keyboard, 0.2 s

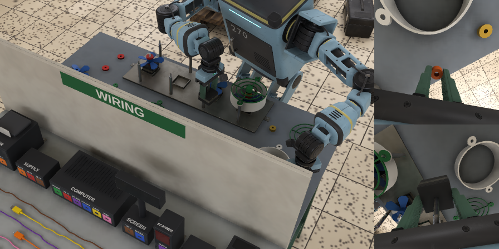R 98 1257 1362, 0 100 0, -67 0 -74, 55. L 412 1367 1004, 0 100 0, 97 0 24, 20. Base. Camera 1445, 1 73 69, 100 -1 0

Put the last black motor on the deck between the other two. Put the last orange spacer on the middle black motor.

R> x12 L> x3 B 1 -17 1.5
